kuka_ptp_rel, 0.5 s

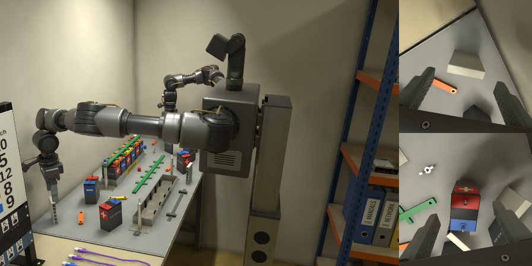R joints 108 66 -120 92 -76 6 -52, 467 -546 141, 0 0 -100, -23 -97 0, 75. L joints 94 13 -117 46 -74 21 -7, 673 252 124, 0 0 -100, 74 -67 0, 84. Torso joints 775. Base. Camera -57 1128 749, 19 -92 -33, -98 -21 5

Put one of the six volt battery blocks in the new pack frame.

R: PTP_REL {A1 -1.11, A2 1.63, A3 2.08, A4 3.37, A5 -0.80, A6 -1.59, A7 15.15}
